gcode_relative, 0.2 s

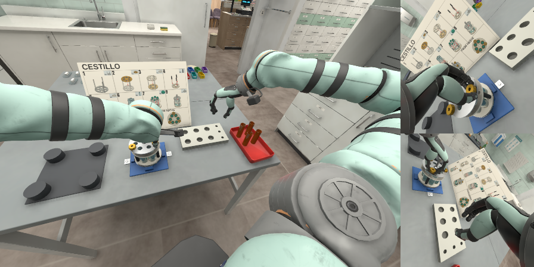R 396 -372 202, 1 0 -100, 94 34 0, 28, tips 13 19 104, 20 60 105, 5 59 105. L 467 -150 116, 0 1 -100, -95 31 0, 15, tips 12 -26 104, 20 -53 105, 5 -54 105. Base. Camera 138 -56 498, 52 -47 -71, -60 -80 9

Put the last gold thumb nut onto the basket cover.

T1 G91 G1 X0.4 Y0.5 Z0.0 A0.0 B0.0 C0.0 S28.1
T2 G91 G1 X0.5 Y1.2 Z-0.3 A-0.2 B0.3 C-20.9 S0.3
